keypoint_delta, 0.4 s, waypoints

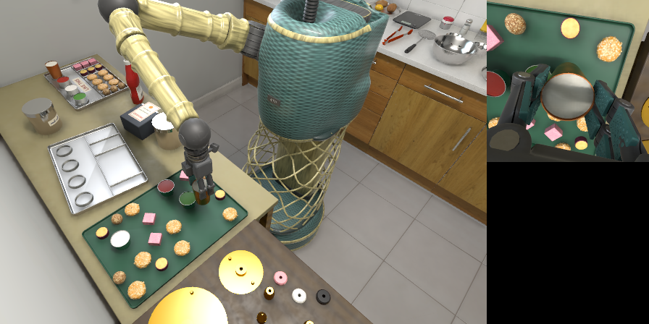R -119 790 600, 0 100 -1, 57 0 -82, 58. Base. Camera 938, 2 74 67, 100 -2 0

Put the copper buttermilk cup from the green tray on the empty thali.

R366489560503500497497500505
